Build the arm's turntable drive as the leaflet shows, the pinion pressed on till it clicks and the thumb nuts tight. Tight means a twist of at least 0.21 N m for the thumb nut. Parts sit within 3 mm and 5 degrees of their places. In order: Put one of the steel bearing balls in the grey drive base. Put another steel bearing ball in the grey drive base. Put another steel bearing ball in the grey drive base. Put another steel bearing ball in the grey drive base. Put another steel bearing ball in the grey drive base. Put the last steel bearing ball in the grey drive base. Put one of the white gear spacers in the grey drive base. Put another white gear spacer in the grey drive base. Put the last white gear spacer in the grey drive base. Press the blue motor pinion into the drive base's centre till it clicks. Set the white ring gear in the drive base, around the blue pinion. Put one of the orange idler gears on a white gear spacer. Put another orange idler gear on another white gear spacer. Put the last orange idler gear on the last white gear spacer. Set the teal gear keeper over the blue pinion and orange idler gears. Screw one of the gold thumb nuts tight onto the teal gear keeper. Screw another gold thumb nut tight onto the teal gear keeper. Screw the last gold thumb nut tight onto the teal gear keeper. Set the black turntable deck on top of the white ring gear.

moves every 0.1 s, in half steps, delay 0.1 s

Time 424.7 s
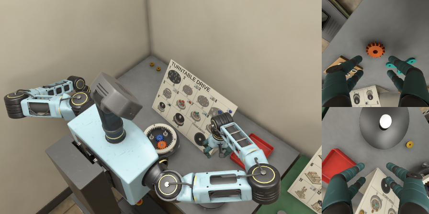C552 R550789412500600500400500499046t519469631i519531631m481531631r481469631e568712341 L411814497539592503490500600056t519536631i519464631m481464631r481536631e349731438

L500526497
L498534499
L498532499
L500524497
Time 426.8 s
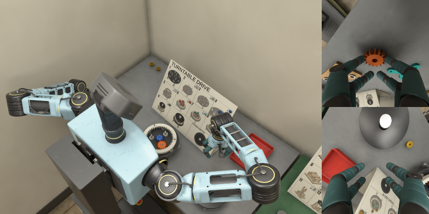C552 R550789412500600500400500499046t519469631i519531631m481531631r481469631e568712341 L411818496539592504490500600040t519527631i519471631m481489627r481511627e350732440

L500474497e498500486
L500482497
L500488500
hold
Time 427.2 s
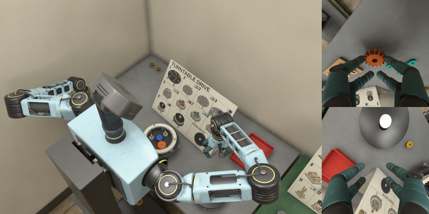C552 R550789412500600500400500499046t519469631i519531631m481531631r481469631e568712341 L411814496539592504490500600040t519527631i519471631m481490627r481511627e349731438

hold
L500500497
hold
L501498498
L508496506
L519494515500496500500
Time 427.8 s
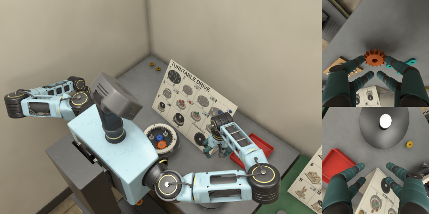C552 R550789412500600500400500499046t519469631i519531631m481531631r481469631e568712341 L411814496539592503490500600040t519527631i519471631m481490627r481511627e349731438

L539490531500494500500
L560484550500490500500e512510565
L581478566500486500500e524510593
L595474580500484500500e534508608
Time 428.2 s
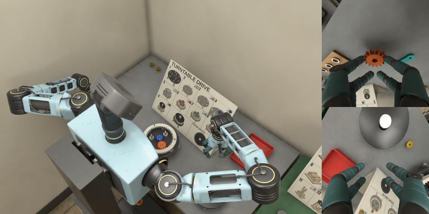C552 R549789412500600500400500499046t519469631i519531631m481531631r481469631e568712341 L417813501539592504488501599040t519527631i519471631m481490627r481511627e351732445

L603474583501482498500e545500614
L606472586503482500500e555496614
L606472586503482500500
L606470586503482500500
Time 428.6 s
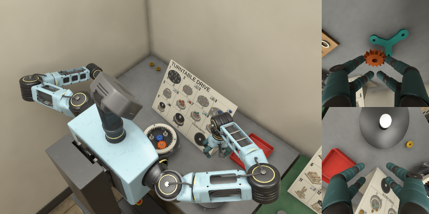C552 R550789412500600500400500499046t519469631i519531631m481531631r481469631e568712341 L434809515538592508478501598040t519527631i519471631m481490627r481511627e358732463

L605470583501482498500
L606470573501482498500
L603472547501484498500
L599474517503484500500
